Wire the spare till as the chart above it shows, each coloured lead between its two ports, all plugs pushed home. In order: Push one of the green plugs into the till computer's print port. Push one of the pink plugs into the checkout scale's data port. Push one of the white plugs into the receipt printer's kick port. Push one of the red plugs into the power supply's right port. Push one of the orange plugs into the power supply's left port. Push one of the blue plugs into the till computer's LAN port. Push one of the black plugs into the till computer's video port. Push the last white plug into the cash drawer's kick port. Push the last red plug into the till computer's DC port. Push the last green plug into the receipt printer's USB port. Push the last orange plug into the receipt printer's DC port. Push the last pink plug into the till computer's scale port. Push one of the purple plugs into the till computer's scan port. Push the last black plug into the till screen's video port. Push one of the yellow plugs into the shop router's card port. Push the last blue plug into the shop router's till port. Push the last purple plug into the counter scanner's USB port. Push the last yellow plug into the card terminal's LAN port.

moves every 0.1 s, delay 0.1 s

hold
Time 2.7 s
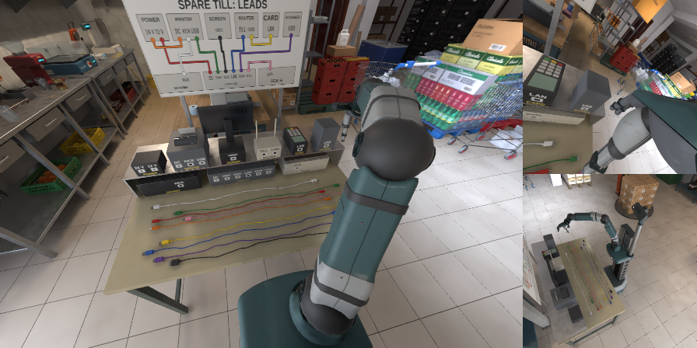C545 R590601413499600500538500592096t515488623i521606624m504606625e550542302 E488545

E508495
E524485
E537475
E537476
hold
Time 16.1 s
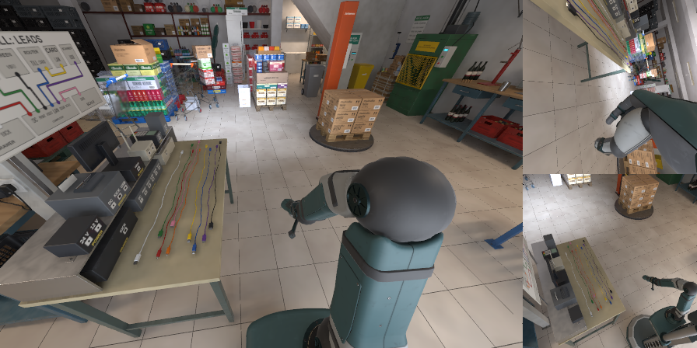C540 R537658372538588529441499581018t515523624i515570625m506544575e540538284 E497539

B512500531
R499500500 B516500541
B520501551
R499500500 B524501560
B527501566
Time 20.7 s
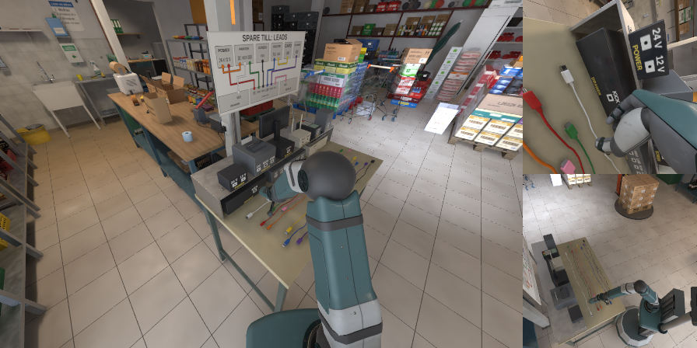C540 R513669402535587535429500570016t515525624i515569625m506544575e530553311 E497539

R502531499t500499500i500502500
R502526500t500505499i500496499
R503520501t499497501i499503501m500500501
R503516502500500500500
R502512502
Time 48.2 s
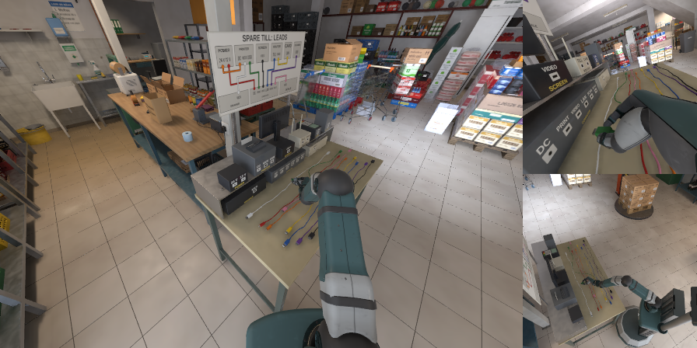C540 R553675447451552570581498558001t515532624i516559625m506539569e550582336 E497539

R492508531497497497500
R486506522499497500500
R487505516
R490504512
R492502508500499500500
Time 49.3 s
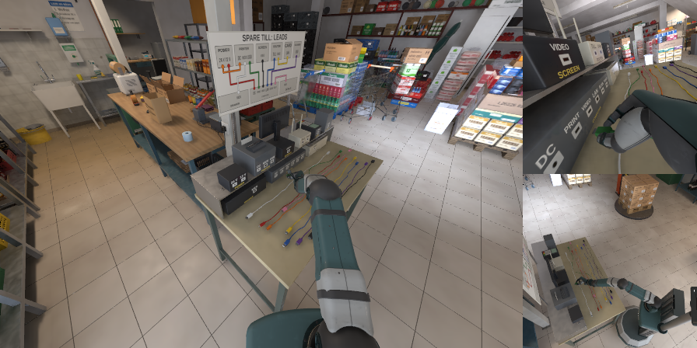C540 R547679462450557565578498563001t515532624i516559625m506539569e548596341 E497539

R488501513505502507500
R487501514504501505500
R490500511501500502500
R493499507500499501500
R495500505
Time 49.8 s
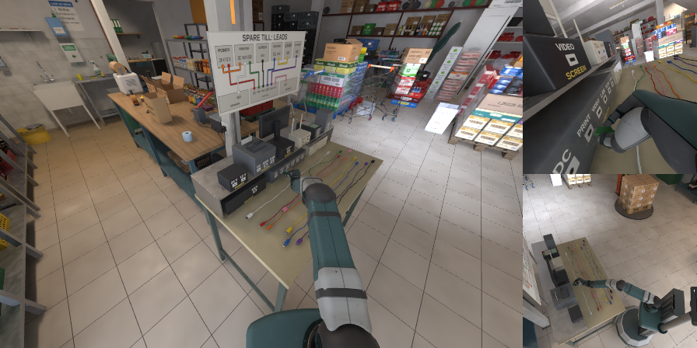C540 R542679468446551567578501562001t515532624i516559625m506539569e546602343 E497539

R496500504
R497500503
R497500503
R496501503
R494501503500499500500
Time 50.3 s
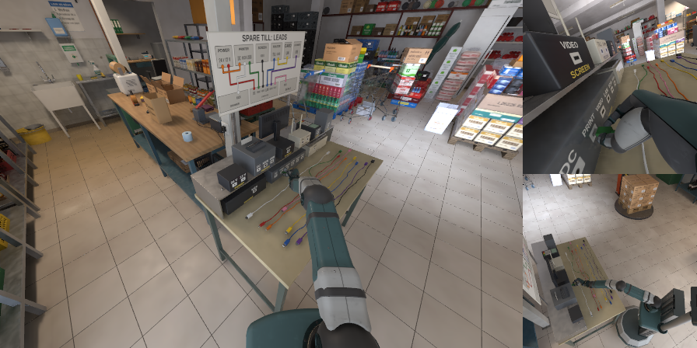C540 R540679470446550567578501562001t514532624i516558625m506539569e545604343 E497539

R494501504
hold
R496502503
hold
hold
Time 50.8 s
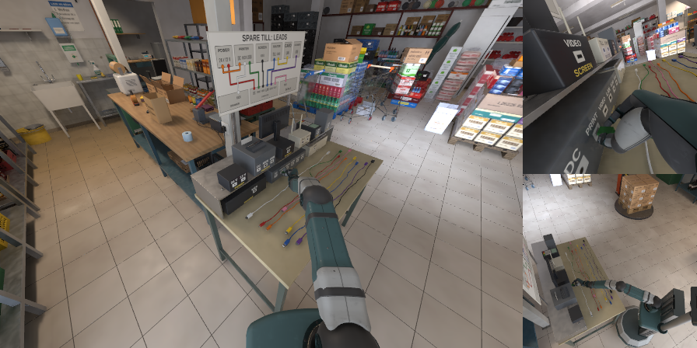C540 R539679470445550567578501563001t514533624i516559625m506539569e544605343 E497539

hold
R496501502
R495501503
R492501505500499500500
R489502506
R489503505500499500500
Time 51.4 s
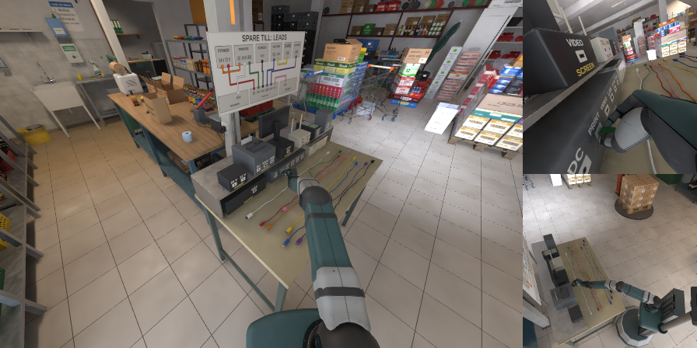C540 R538679471445550566577501563001t514533624i516560625m506539569e544606343 E497539

R491503503
R492501504m500498503
R493500505
R493501505t503510497m500498503
R491502504500499500500t504511497m500498503
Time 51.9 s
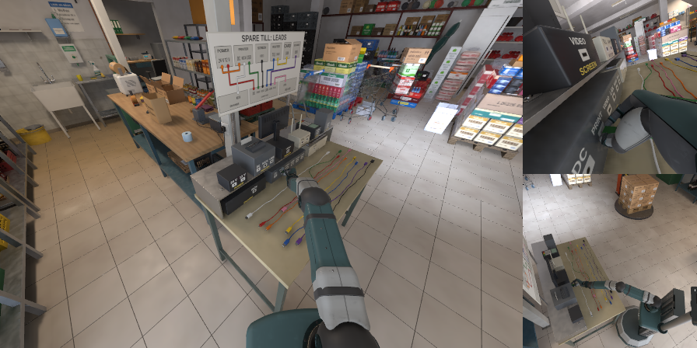C539 R536679472444550566577502564000t512534623i516561626m506537572e543607344 E497539

R492503504m500498503
Rm500498503
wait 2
R496501503
R499501501500500500500
R501500500
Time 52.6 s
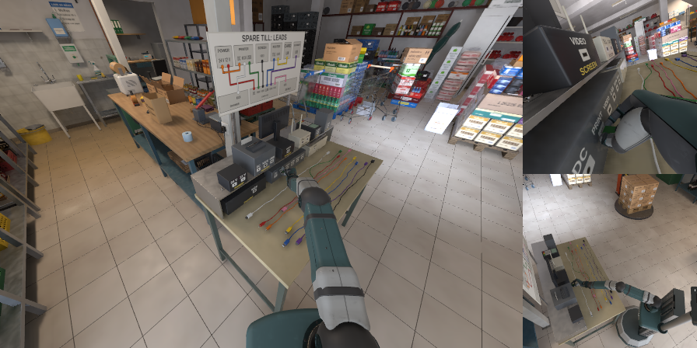C540 R537679472444550566577502564000t512535623i516561626m506534576e543607344 E497539

R502500499500500500500
R502500499
hold
hold
Ri502486495
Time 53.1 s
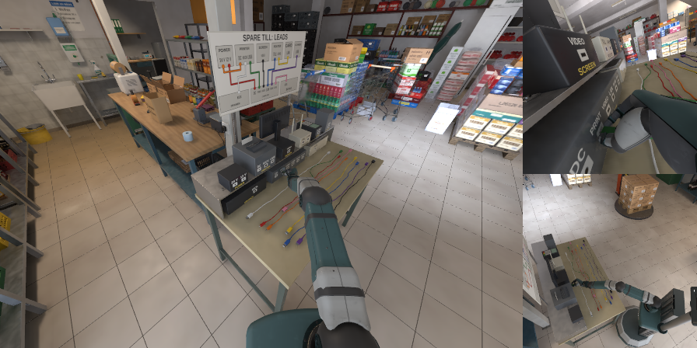C540 R538679471445551566577502563000t514533624i516560625m506534576e544606343 E497539

Rt501510497i501490497
Rt500503499i500497499
Rt500499500i500501500
Rt500497500i500503500
R499500500t500495500i500505500
R499500500t501491500i499509500m500504499
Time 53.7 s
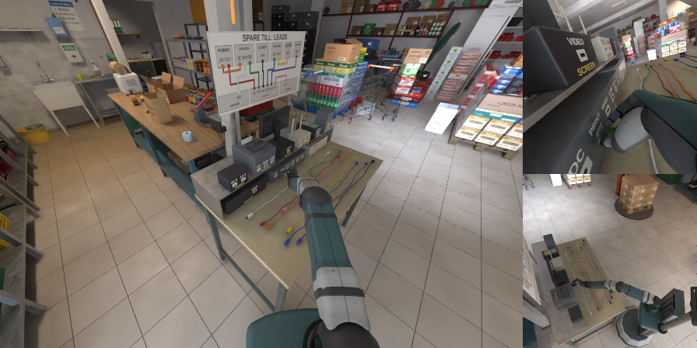C540 R538679471445550566577502563002t514531624i516562626m506534576e544606343 E497539

Rt501493500i499507500m500504501
Rt501496500m500506499
Rm500504502
Rm500504497
R501499499m500503499
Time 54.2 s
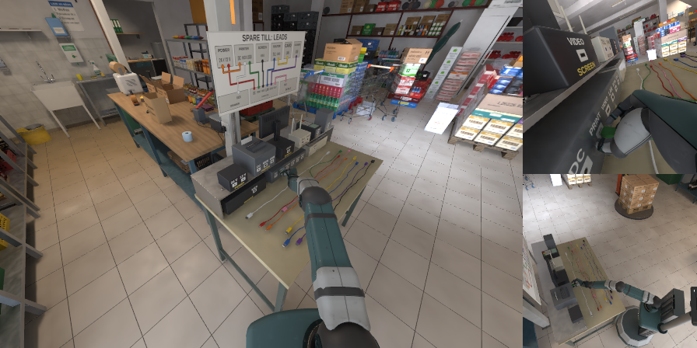C540 R538679471445550566577502563016t514523624i515570626m506540575e544606343 E497539

R503498497500500500500m500503499
R505496495500501500500
R507495492
R509493490500501499500
R511492488500501499500
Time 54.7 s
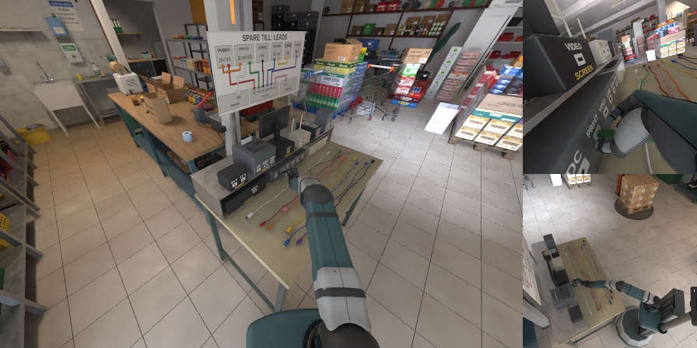C540 R540678469445550567578502563018t514523624i515570626m506543574e544603343 E497539

R511491487
R510491488500501499500
R509493490500501499500
R506496494
hold
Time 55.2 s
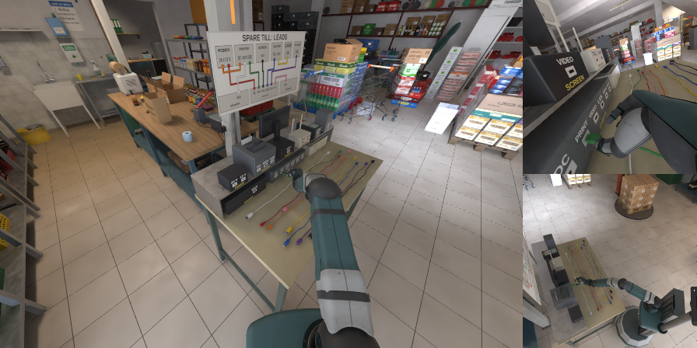C540 R545673463448551568579500561018t514523624i515570626m506544574e547594340 E497539

hold
hold
hold
R494507506499498499500
R488513512498497497500
R487514513497496496500
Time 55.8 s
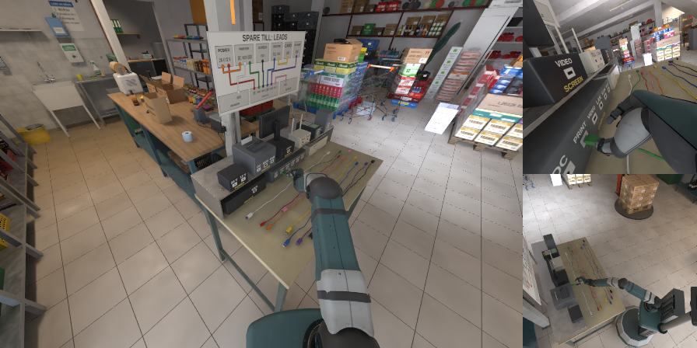C540 R545674464448552567579500561018t514523624i515570626m506544574e546594341 E497539

R489511511498497496500
R492508508499498498500
R494506506499498498500
R497503503
hold
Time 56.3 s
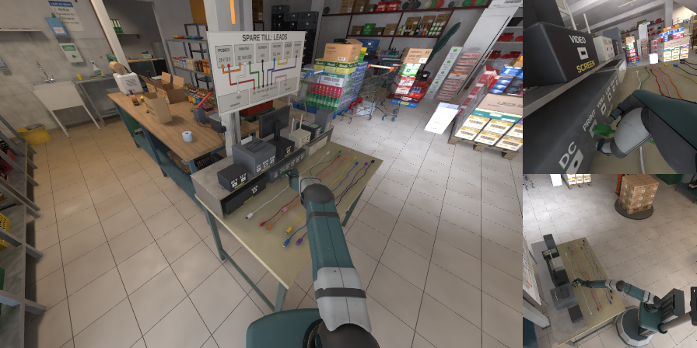C540 R540680469447557563575498566018t514523624i515570626m506544574e544603343 E497539

hold
hold
Rt501504501i500494500
hold
Rt501504500i500494500
Rt500506500i500494500
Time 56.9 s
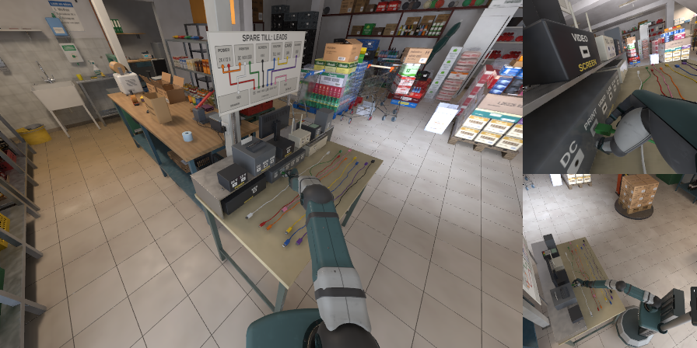C540 R539680469447558562575497566014t515526625i515566626m506544574e544603343 E497539

Rt500506500i500494500
Ri501494500
Rt500505500i500498500
Rt500503499i501495499
Rt500507498i501491497m500500498
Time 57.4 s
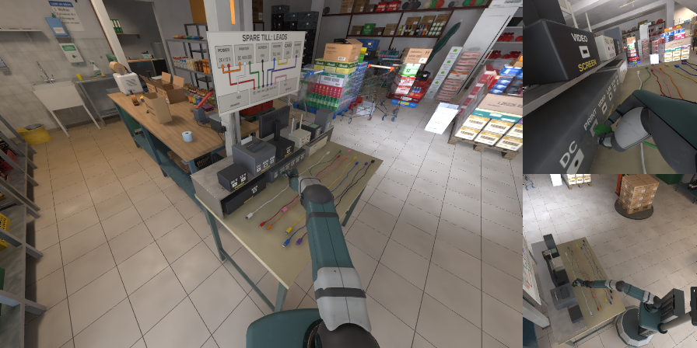C540 R540680469447558562575498566006t515531625i516561626m506544574e544603343 E497539

Rt501511496i502486495m500500497
Rt501512496m500500497
Rm500500497
Rm500500497
Rm500500497
Rm500500497
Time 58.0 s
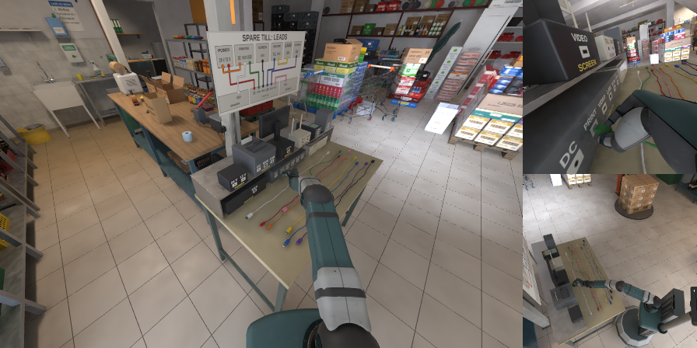C540 R540680469447558562575498566004t515532624i516559626m506544569e544604343 E497539

hold
Rm500500497
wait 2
Rt501519494i503481493m500500497
Rt502526489i505474488
Rt502527489m500501498
Ri505473487m500501499
Ri505472487
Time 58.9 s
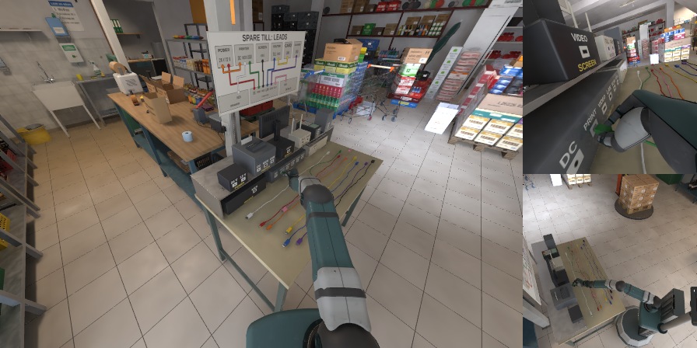C540 R540680469447558562575498566003t516534624i516559626m506545564e544604343 E497539

Rm500500499
Rm499497502
Rm499497503
R499500500
Rm500498503
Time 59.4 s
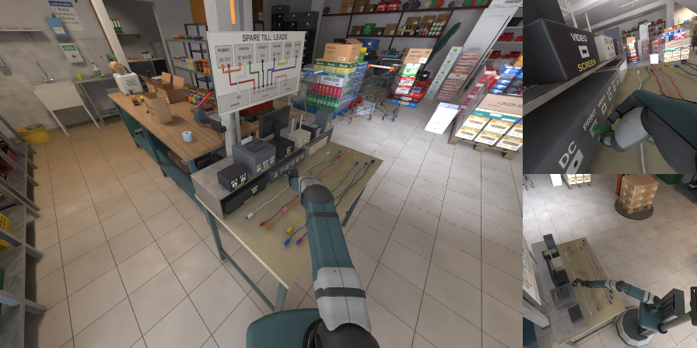C540 R540680469447558562575498566002t516534624i517559626m506543565e544604343 E497539

Rt503526489m500497503
hold
Rm500497503
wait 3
R496499503
R492498505500499500500
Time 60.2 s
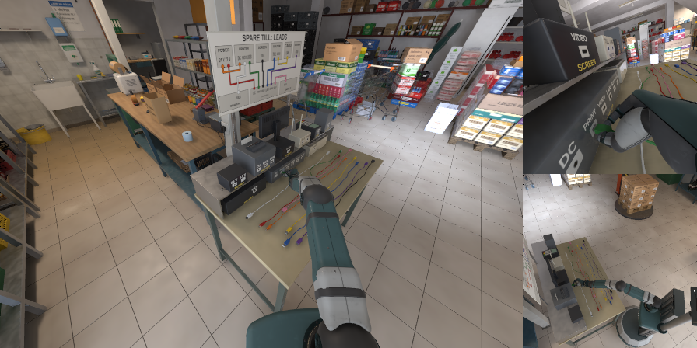C540 R540680469447558562575498566000t516534624i517559626m506538570e544604343 E497539

R489498507
R488499508501498500500
R486501507
R487502505
R489500504
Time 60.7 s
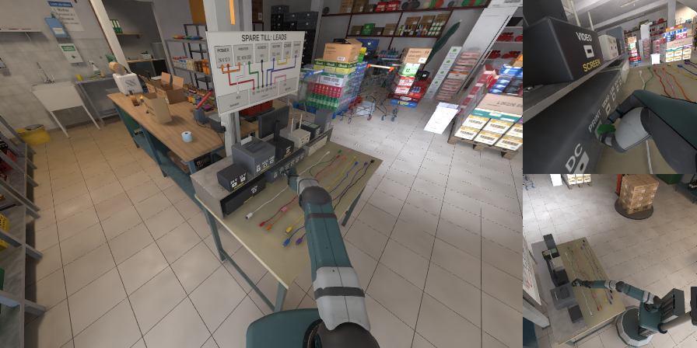C540 R537680471447557562575497567000t513536623i517561626m506538570e543606343 E497539

R490500506
R489500506500499500500
R489501505
hold
R491501504
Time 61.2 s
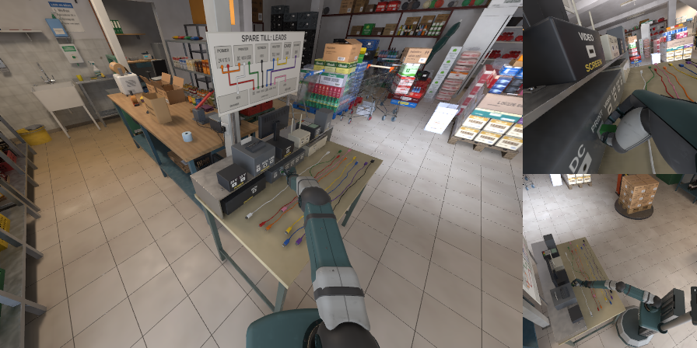C539 R536680472446557562574498567000t511537622i516562626m506538570e543607344 E497539

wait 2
R494501502
R498501501500500500500
R500501500
R500500499500500500500
R501500499
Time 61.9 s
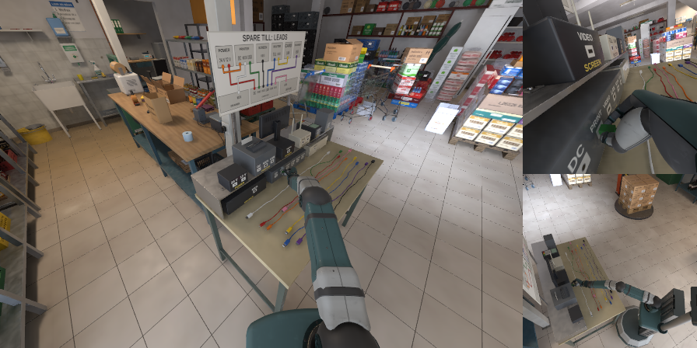C540 R538680471447558562575498566000t512536623i517561626m506538570e544606344 E497539

R501500500
hold
hold
Rt504519493i502477491m500499501
Rt501507498i500492498
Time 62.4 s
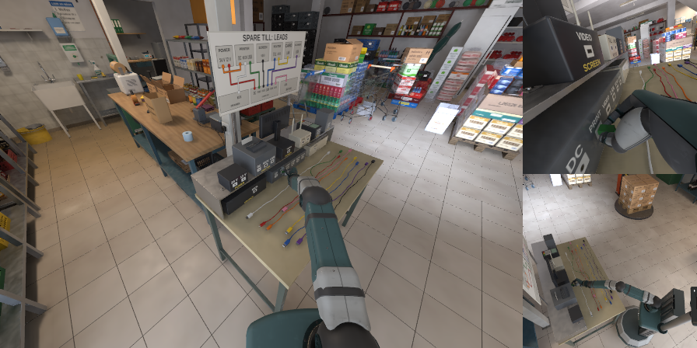C540 R538680471447558562575498566000t513535623i517560626m506538570e544606343 E497539

Rt500499500i501501500m500501500
R501501499t501497500i501503500m500501499
Rt501496500i501505500
R499500500t502490500i500510499m500502501
Rt502490500i499508499m501502500
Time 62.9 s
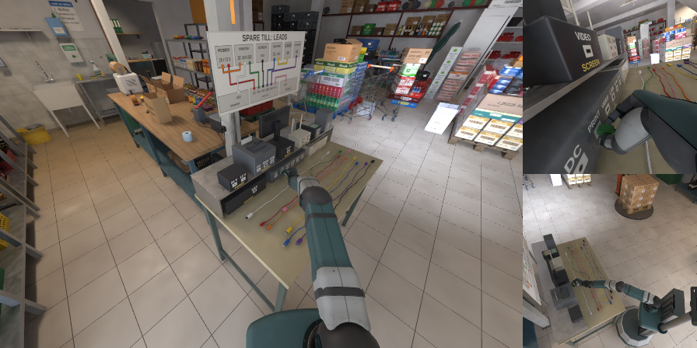C540 R538680471447558562575498566005t513531623i517565626m506538570e544606343 E497539

Rt502494500i499504499m500504503
Rt501498501i499500500m500504503
Rm500503503
hold
R502498497
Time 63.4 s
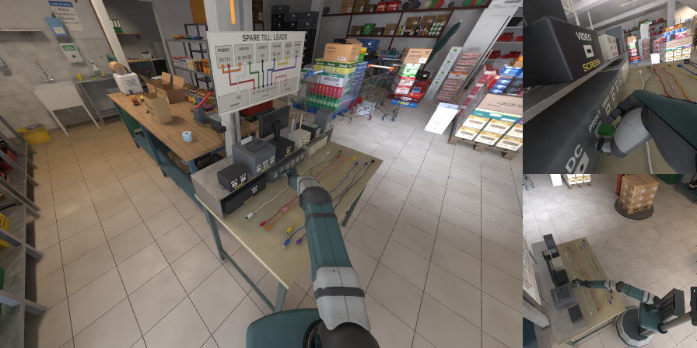C540 R538680471447558562575498566018t515523624i516570626m506543574e544606343 E497539

R505496494500501500500
R508493492
R509493491500501499500
R511491489500501499500
R512490487500501499500
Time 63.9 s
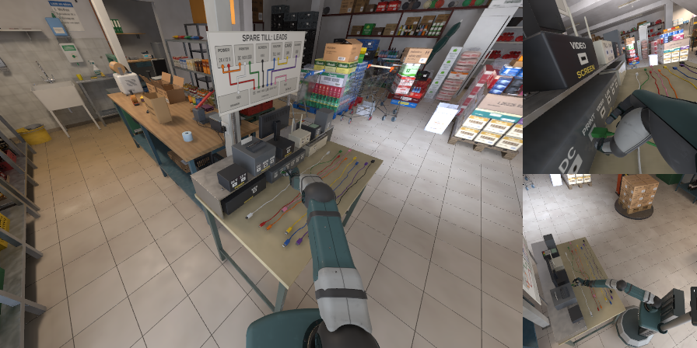C540 R542677467448558563576497565018t515523625i516570626m506543574e545601342 E497539

R511490487500501499500
R509492490
R505495495500501500500
R502499498
hold
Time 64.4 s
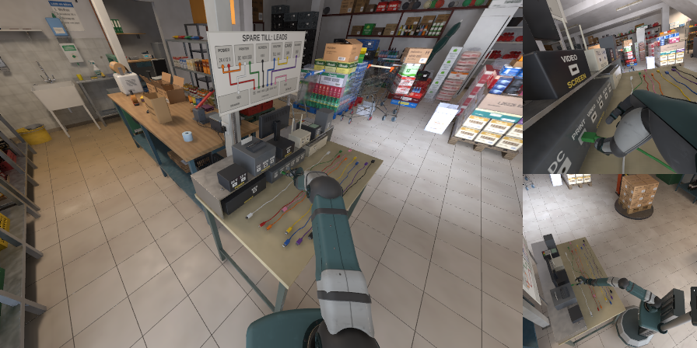C540 R546673463450558564577496564018t515523625i516570626m506543574e547592340 E497539

hold
hold
R509494491500501500500
R518488481500503500500
R525482471499503499500
R524480465498503497500
